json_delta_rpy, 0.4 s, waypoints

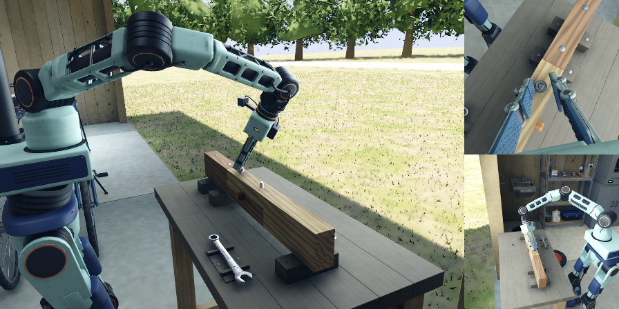R 516 -133 169, -17 51 -84, 78 59 20, 30. Base. Camera 25 -1009 492, 44 85 -29, 88 -48 -4

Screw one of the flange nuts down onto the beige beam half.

{"arm": {"position": {"x": 0.6, "y": -1.2, "z": 4.9}, "rotation": {"roll": -6.9, "pitch": -21.0, "yaw": 40.1}}, "base": {"forward": -0.1, "left": -0.1, "turn_left": 0.0}}
